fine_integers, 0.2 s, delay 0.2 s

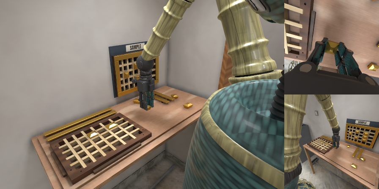R 569 -339 105, -1 -2 -100, -22 -98 2, 33. Camera 96 336 533, 55 -73 -41, -81 -59 -3
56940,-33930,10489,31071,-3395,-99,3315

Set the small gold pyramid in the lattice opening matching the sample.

59519,-22617,10462,31173,-3396,-63,33
